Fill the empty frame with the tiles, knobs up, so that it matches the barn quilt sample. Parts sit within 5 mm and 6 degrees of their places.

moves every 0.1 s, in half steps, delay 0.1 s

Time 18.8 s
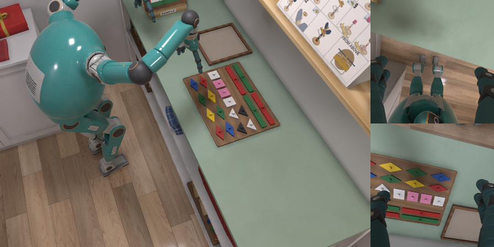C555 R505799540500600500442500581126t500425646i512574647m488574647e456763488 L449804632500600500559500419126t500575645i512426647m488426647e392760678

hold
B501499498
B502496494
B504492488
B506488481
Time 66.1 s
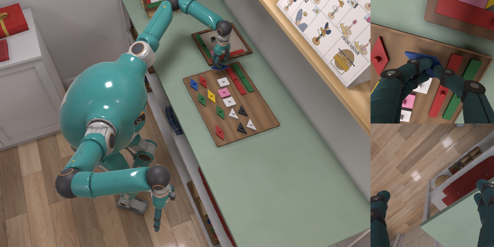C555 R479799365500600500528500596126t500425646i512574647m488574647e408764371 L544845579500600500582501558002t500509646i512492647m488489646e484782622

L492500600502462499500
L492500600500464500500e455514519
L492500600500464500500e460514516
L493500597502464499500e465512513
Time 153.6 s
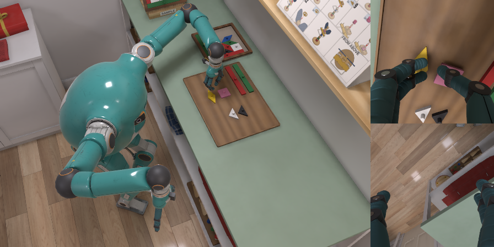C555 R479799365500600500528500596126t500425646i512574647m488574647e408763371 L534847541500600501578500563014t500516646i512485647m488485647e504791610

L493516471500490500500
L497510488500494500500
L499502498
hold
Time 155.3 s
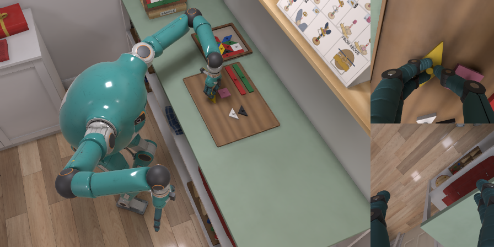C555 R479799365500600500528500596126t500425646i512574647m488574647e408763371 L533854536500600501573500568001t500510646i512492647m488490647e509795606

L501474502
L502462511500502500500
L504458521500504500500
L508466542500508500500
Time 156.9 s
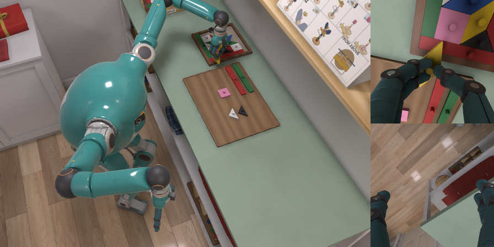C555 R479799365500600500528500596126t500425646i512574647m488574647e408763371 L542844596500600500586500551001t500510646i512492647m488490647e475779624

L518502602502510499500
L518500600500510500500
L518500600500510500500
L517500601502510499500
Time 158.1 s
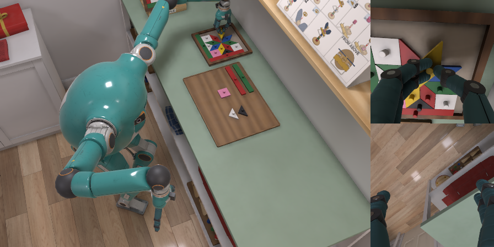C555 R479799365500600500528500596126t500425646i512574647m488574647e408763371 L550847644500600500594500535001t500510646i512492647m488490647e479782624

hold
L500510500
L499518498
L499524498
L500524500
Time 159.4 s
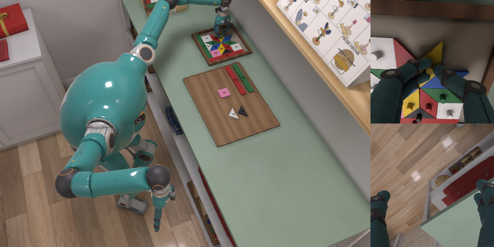C555 R479799365500600500528500596126t500425646i512574647m488574647e408763371 L550853643500600501594499535003t500511645i512491647m488489646e479782624

hold
hold
L500486500
L501472497498502501500
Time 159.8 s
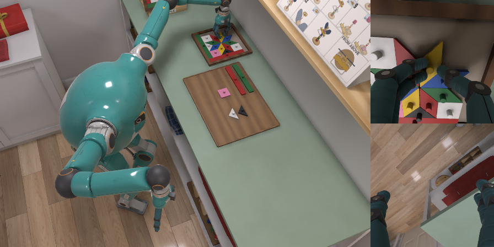C555 R479799365500600500528500596126t500425646i512574647m488574647e408763371 L550853643500600501594499535013t500516645i512485647m488485647e479782624

L501462490500504500500
L502460477500506500500
L503468456500508500500
L504482436500510500500
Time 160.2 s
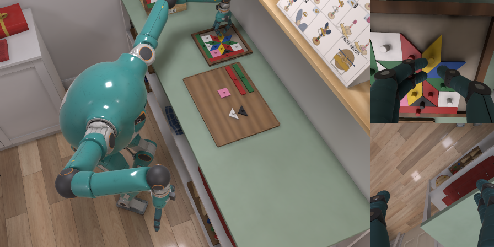C555 R479799365500600500528500596126t500425646i512574647m488574647e408763371 L550846641500600500594500533013t500516645i512485647m488485647e478781624

L505492414500510500500
L506498401500510500500
L506500394498510501500
L505500392498510501500
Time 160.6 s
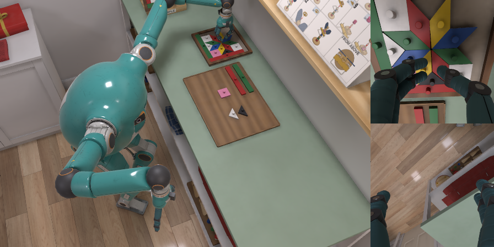C555 R479799365500600500528500596126t500425646i512574647m488574647e408763371 L551844623501600501597499526013t500516645i512485647m488485647e477780624

L505500392500512500500
L506500394500512500500
L506500394498510501500
L506500394498510501500
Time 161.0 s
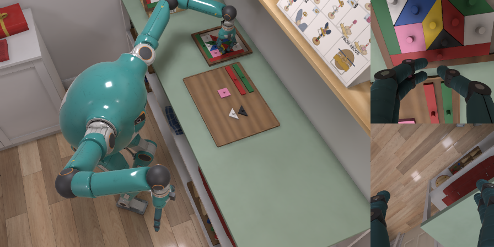C555 R479799365500600500528500596126t500425646i512574647m488574647e408763371 L553844600500600501598499518013t500516645i512485647m488485647e482782623

L503500394500510500500e548520479
L506500394500510500500e552518474
L506500394498512501500e557514466
L506502394498512501500e559520462
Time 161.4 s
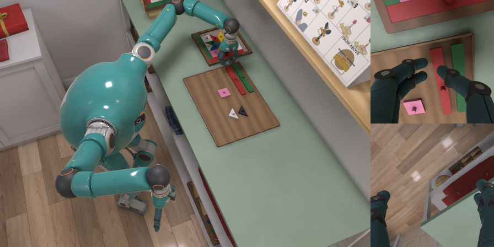C555 R479799365500600500528500596126t500425646i512574647m488574647e408763371 L554844577500600501599499511013t500516645i512485647m488485647e492786618

L506500394500510500500e562522456
L503500394500510500500e562518449
L504500395500510500500
L506502394500510500500
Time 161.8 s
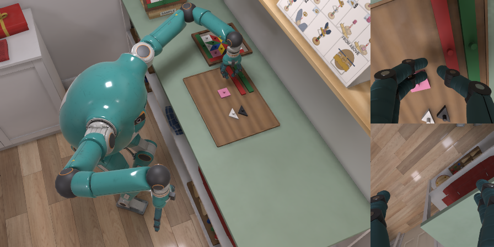C555 R479799365500600500528500596126t500425646i512574647m488574647e408763371 L555844554500600501600500502013t500516645i512485647m488485647e505790609

L508500393500512500500
L505502392498512501500
L504504395498510501500
L505510397499510498500
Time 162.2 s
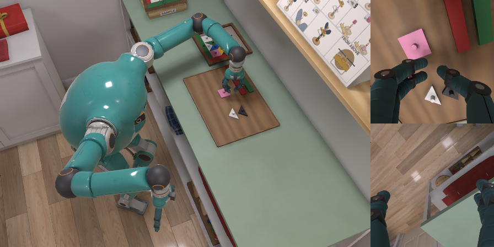C555 R479799365500600500528500596126t500425646i512574647m488574647e408763371 L557844531500600501600500494013t500516645i512485647m488485647e518794594

L505514407499510498500
L504518421500510500500
L503518446500510500500
L502516466
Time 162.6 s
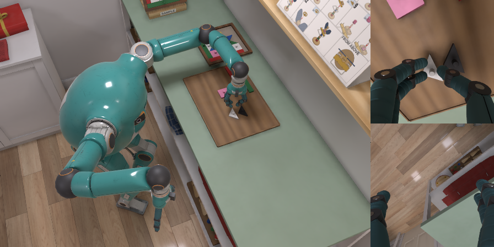C555 R479799365500600500528500596126t500425646i512574647m488574647e408763371 L558847511500600501599500487013t500516645i512485647m488485647e526798577

L500510486499504498500
L500504496
hold
hold
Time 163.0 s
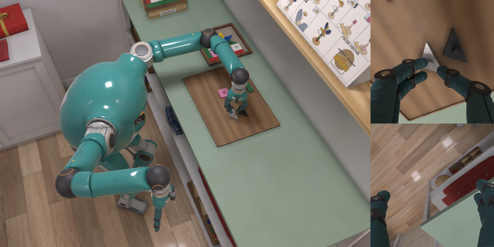C555 R479799365500600500528500596126t500425646i512574647m488574647e408763371 L558849507500600501599500483013t500516645i512485647m488485647e527799573

L500504500
L500510500
L500520500
L500524500t500496500i500504500m500504500
L500520500t500495500i500505500m500505500
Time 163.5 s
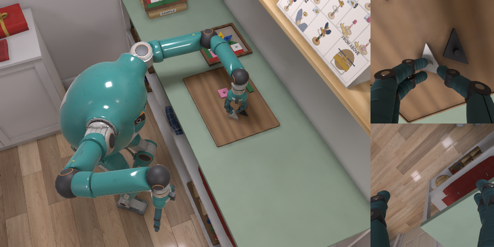C555 R479799365500600500528500596126t500425646i512574647m488574647e408763371 L558851507500600500599500483013t500516645i512485647m488485647e527800574

L500512500t500495500i500505500m500505500
L500506500t500495500i500505500m500505500
Lt500495500i500505500m500505500
Lt500500499i500506500m500501500
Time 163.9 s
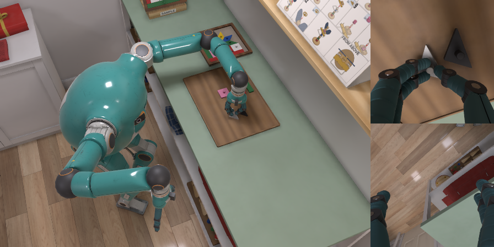C555 R479799365500600500528500596126t500425646i512574647m488574647e408763371 L558854507500600500599500483003t500511646i512490647m488490647e527801574

Lt500498499i500502499m500502499
hold
L500488500
L498472501
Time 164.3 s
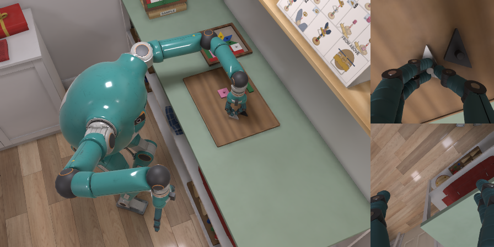C555 R479799365500600500528500596126t500425646i512574647m488574647e408763371 L558854507500600500599500483001t500510646i512492647m488491647e527801574

L501460509
L502460522
L504466543e489476531
L505478563e482480547
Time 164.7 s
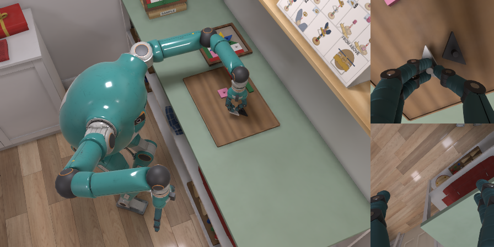C555 R479799365500600500528500596126t500425646i512574647m488574647e408763371 L558847509501600500599499483001t500510646i512492647m488491647e527798575

L508490583e473486565
L508496594
L508500602
L509500603
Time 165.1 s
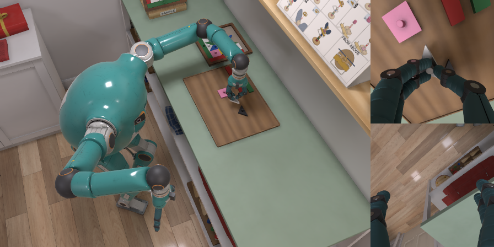C555 R479799365500600500528500596126t500425646i512574647m488574647e408763371 L560844526500600500599500483001t500510646i512492647m488491647e521795588

L509500603
L508500602
L508500602
L510500601
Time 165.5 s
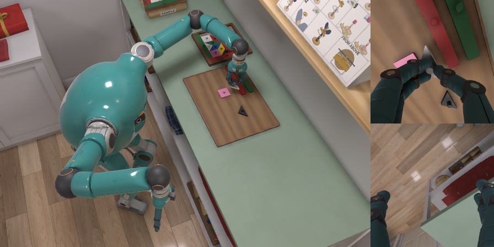C555 R479799365500600500528500596126t500425646i512574647m488574647e408763371 L561844548500600500599500483001t500510646i512492647m488491647e512793603

L510500601
L508500602
L509500603
L509500603
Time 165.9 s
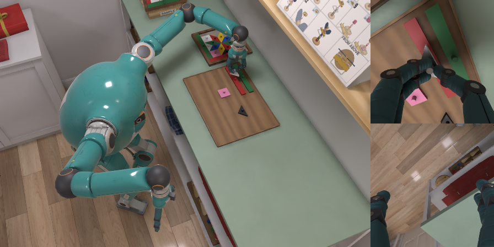C555 R479799365500600500528500596126t500425646i512574647m488574647e408763371 L563844570500600500599500483001t500510646i512492647m488491647e502791612

L508500602500498500500
L508500602
L510500601
L510500601
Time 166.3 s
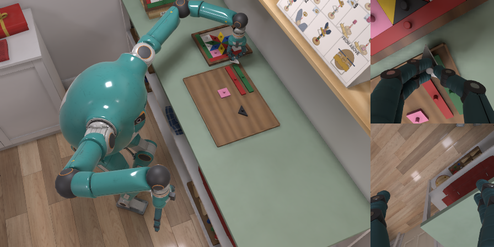C555 R479799365500600500528500596126t500425646i512574647m488574647e408763371 L564844592500600500599500484001t500510646i512492647m488491647e495789617

L508500602
L509500603
L509502603
L509502599
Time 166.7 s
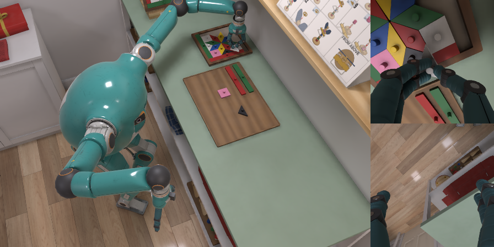C555 R479799365500600500528500596126t500425646i512574647m488574647e408763371 L566844614500600500599500484001t500510646i512492647m488491647e492788619

L507506588
L505510575
L506514553e517508489
L504514533
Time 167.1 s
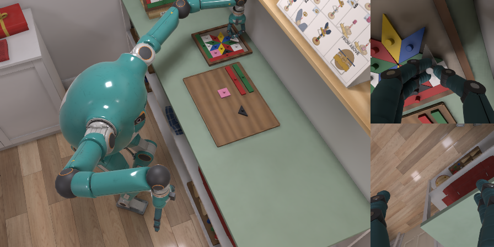C555 R479799365500600500528500596126t500425646i512574647m488574647e408763371 L567845633500600500599500484001t500510646i512492647m488491647e495791618

L501508513
L500502504
hold
hold
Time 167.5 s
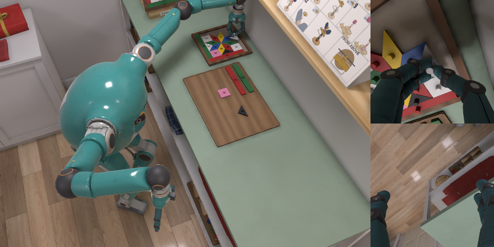C555 R479799365500600500528500596126t500425646i512574647m488574647e408764371 L568847638500600501599500484001t500510646i512492647m488491647e497792617

L499510498500502500500
L499520498
L499524498
L499524498
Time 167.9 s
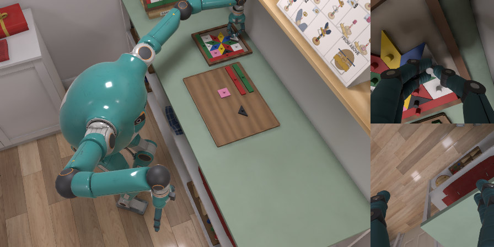C555 R479799365500600500528500596126t500425646i512574647m488574647e408764371 L568849638500600501598500483001t500510646i512492647m488491647e497792617

L500520500
L500514500
L499510498
hold
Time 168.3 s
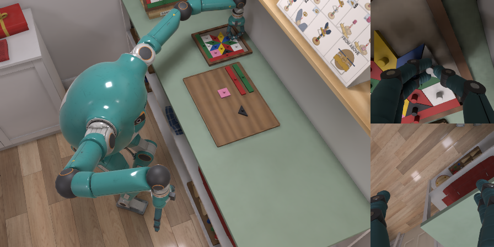C555 R479799365500600500528500596126t500425646i512574647m488574647e408764371 L568853638500600501598500483001t500510646i512492647m488491647e496793617

L497500499t500500499i500499499m500500499
Lt500504500i500496500m500496500
Lt500506500i500494500m500494500
Li500494500m500494500
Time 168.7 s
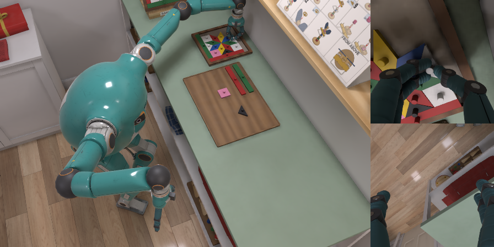C555 R479799365500600500528500596126t500425646i512574647m488574647e408764371 L567853637500600501598500483003t500511645i512490646m488490646e496793617

Li500496500
hold
L500496500
L500486500
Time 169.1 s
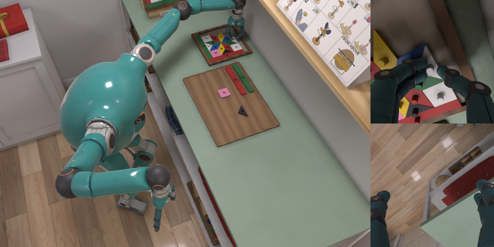C555 R479799365500600500528500596126t500425646i512574647m488574647e408764371 L567853637500600501598500483014t500516646i512485646m488485646e496793617

L502472499
L501462490m500501500
L499460477
L500468455
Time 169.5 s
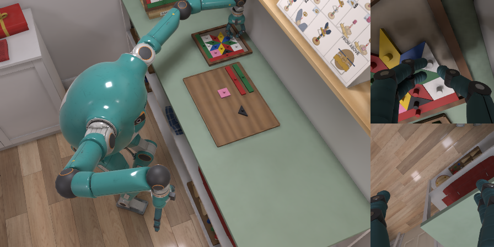C555 R479799365500600500528500596126t500425646i512574647m488574647e408764371 L567848637500600501598500483014t500516646i512485646m488484646e496792617

L501480435
L502490413
L502498399
L501500393
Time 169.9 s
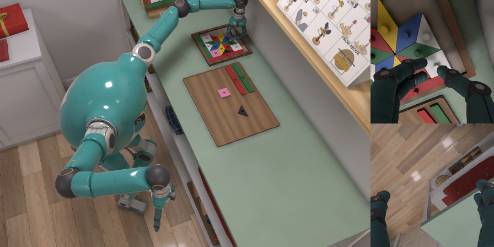C555 R479799365500600500528500596126t500425646i512574647m488574647e408764371 L568843623500600501598500483014t500516646i512485646m488485646e494789618

L501500393
L501500393
L501500393
L501500393e531504478
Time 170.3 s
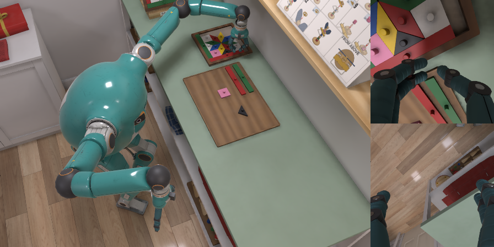C555 R479799365500600500528500596126t500425646i512574647m488574647e408764371 L568844600500600501598500483014t500516646i512485646m488485646e496789617

L502502392e535504473
L502500392
L501500393
L502500395
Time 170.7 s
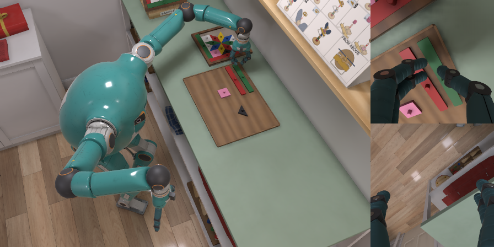C555 R479799365500600500528500596126t500425646i512574647m488574647e408763371 L569844577500600501599500483014t500516646i512485646m488485646e503791611

L501500393
L501500393
L501500393
L502500395e546504435
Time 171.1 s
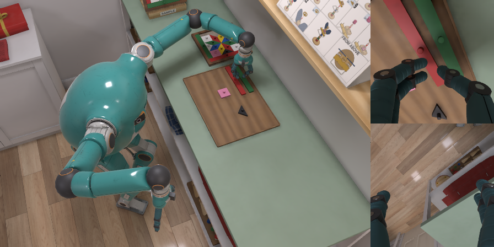C555 R479799365500600500528500596126t500425646i512574647m488574647e408763371 L569844554500600501599500483014t500516646i512485646m488485646e513794601

L502502395
L501506393
L502510395
L502514406
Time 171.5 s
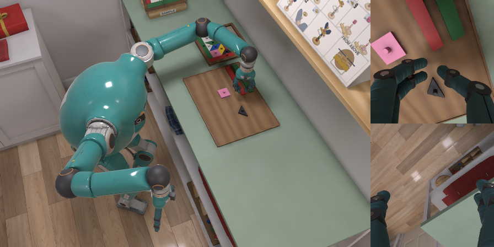C555 R479799365500600500528500596126t500425646i512574647m488574647e408763371 L569844531500600500599500483014t500516646i512485646m488485646e522796587

L500518422500498500500
L499518443
L499516465
L500510486
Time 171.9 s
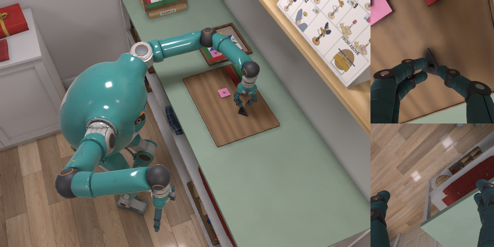C555 R479799365500600500528500596126t500425646i512574647m488574647e408763371 L570848514500600501599500484014t500516646i512485646m488485646e527798573

L501504497
hold
hold
L502504499
L501510497
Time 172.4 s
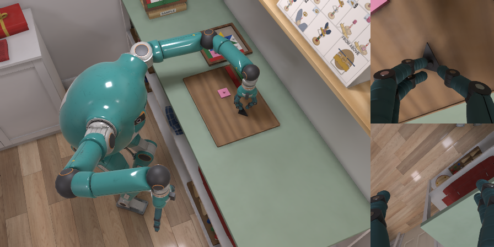C555 R479799365500600500528500596126t500425646i512574647m488574647e408763371 L570849512500600500599500484014t500516646i512485646m488485646e528799572

L499520498
L500526500t500496500i500504500m500504500
L500522500t500495500i500505500
L500514500t500495500m500505500
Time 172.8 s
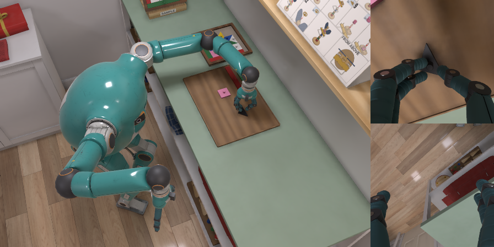C555 R479799365500600500528500596126t500425646i512574647m488574647e408764371 L570853511500600500599500484012t500515646i512485646m488486646e528801572

Lt500495500i500505500m500505500
Lt500495500i500505500m500505500
Lt500497500i500502500m500501500
Lt500499499i500501499m500501499
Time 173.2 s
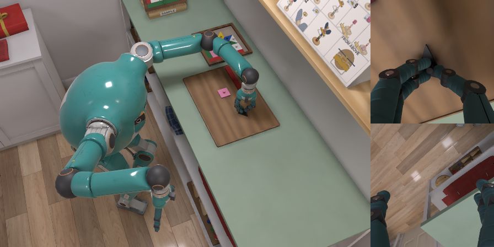C555 R479799365500600500528500596126t500425646i512574647m488574647e408763371 L570854511500600500599500484001t500510646i512491647m488491647e528801572

L500500500
L500488500t500499499
L501472502
L499460510500494500500
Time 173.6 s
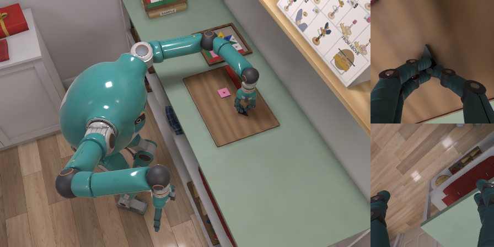C555 R479799365500600500528500596126t500425646i512574647m488574647e408764371 L570853511500600500599500484002t500510646i512490646m488491646e528801572

L495460522500486500500
L491468541500478500500
L488478560500472500500
L485490581501470502500
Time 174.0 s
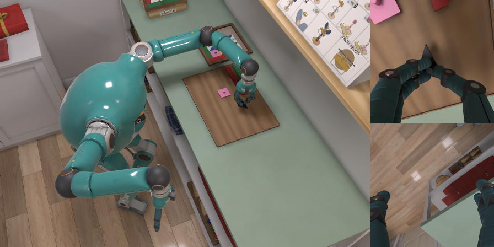C555 R479799365500600500528500596126t500425646i512574647m488574647e408763371 L568845518500600500600500496002t500510646i512490646m488491646e526797576

L482498595501470502500
L481500600500470500500
L481500600500470500500e450482582
L481500600500470500500
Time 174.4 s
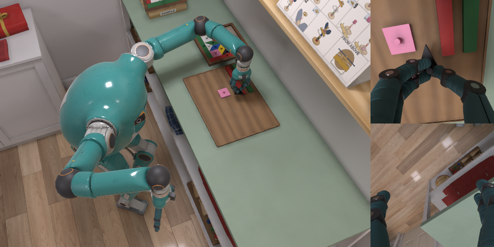C555 R479799365500600500528500596126t500425646i512574647m488574647e408764371 L564844538500600500598500518002t500510646i512490646m488491646e519796592

L481498600500472500500
L481498600501472502500
L482500599501470502500
L482500599500470500500
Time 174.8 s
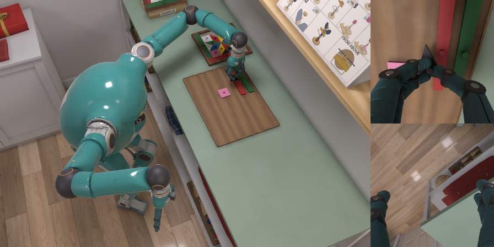C555 R479799365500600500528500596126t500425646i512574647m488574647e408764371 L560844559500600500592500539002t500510646i512490646m488491646e507792607

L481500600500470500500
L481500600501472502500
L481500600501472502500
L481500600500470500500
